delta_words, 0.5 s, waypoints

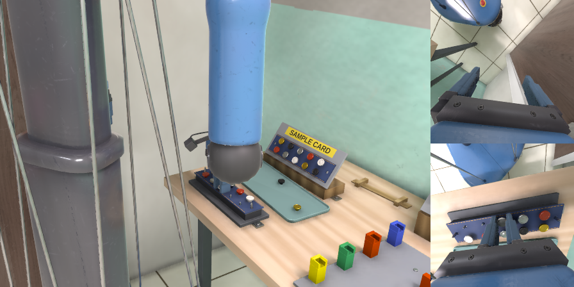R 28 570 1026, 0 100 0, -53 0 85, 19. L -360 480 1269, 0 100 0, -90 0 44, 94. Base. Camera 617, 1 40 92, 100 -2 0

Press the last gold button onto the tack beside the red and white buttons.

R right 12 up 21 near 3 tipaway 0 open 9 L right 0 B500500500
